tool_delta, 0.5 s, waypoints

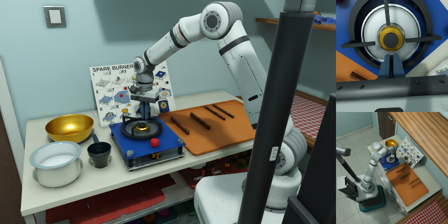R -86 464 953, 1 100 -2, -94 1 33, 5. Base. Camera 585, 1 42 91, 100 -3 0

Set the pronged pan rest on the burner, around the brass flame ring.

R498500514500501500495 B499500501
